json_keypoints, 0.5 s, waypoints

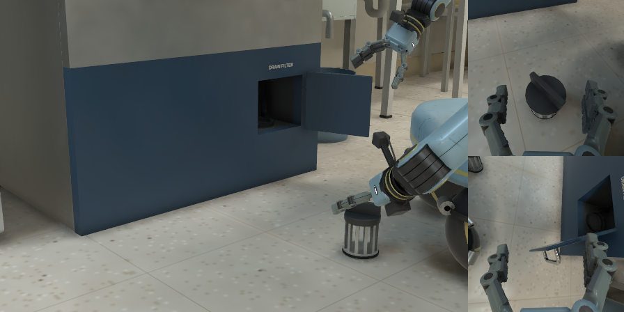R 272 -336 291, 60 29 -74, 73 -58 36, 104. L 333 99 100, 31 -75 -58, -92 -38 0, 104. Camera 495 1321 548, 7 -96 -27, -100 -8 0
{"right": {"points": [200.0, -371.0, 380.2, 227.0, -300.1, 268.5, 317.4, -372.0, 313.5]}, "left": {"points": [295.5, 189.7, 169.9, 275.5, 75.7, 100.3, 390.1, 123.1, 100.3]}}

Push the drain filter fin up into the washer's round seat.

{"right": {"points": [199.8, -371.0, 380.3, 226.9, -300.1, 268.6, 317.3, -372.1, 313.6]}, "left": {"points": [298.3, 182.1, 140.4, 278.1, 68.4, 70.3, 392.7, 115.7, 70.2]}}
